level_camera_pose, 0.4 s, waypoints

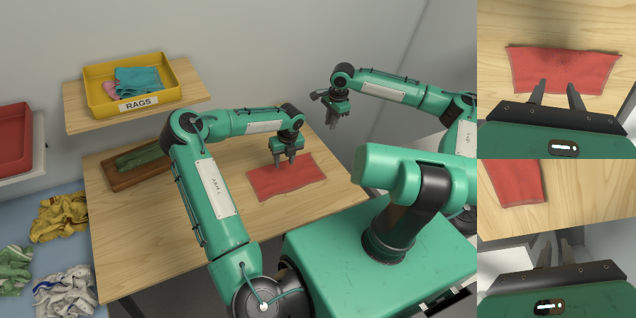R 357 803 905, 2 100 -3, -38 4 92, 21. L 167 840 740, 3 100 0, 96 -2 27, 44. Base. Camera 921, 0 74 67, 100 -1 0
R589701476502600497462504592021 L542710435503600500596498527044 B500500500

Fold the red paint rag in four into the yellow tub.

R590700478500600501462499592021 L545711435500600499592501538044
